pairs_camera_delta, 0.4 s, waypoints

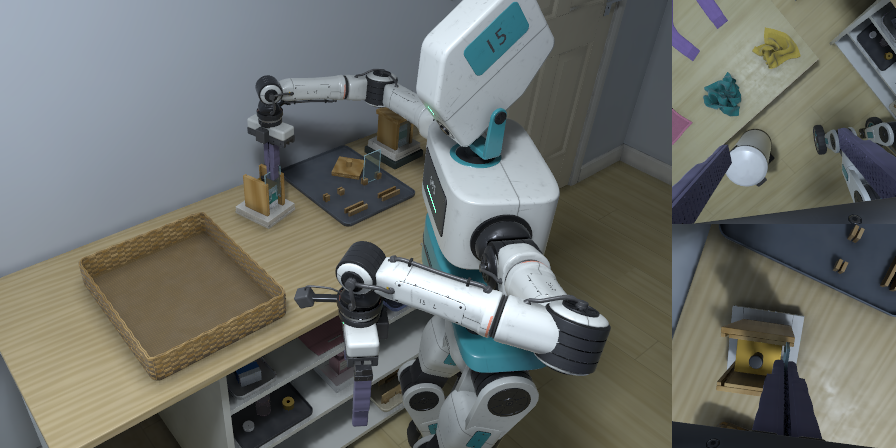R -178 -140 1918, -2 80 60, 81 37 -46, 2. L 33 269 1143, -2 80 60, -8 -60 79, 128. Base. Camera 1196, 2 -80 -60

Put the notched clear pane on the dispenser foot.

R: position x=+0 y=+21 z=+16 rotation rx=-0.1 ry=+0.8 rz=+0.4 grip=-2 | base forward=+0 left=+0 turn_left=+0.0
